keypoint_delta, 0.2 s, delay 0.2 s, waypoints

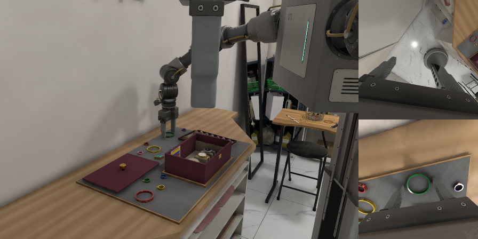R -43 526 1340, 0 100 0, 51 0 86, 73. L 24 60 303, 0 100 0, 4 0 100, 110. Base. Camera 552, 1 32 95, 100 -2 0

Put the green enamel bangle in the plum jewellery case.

R500503500500499500500499500 L500500500 B500500500
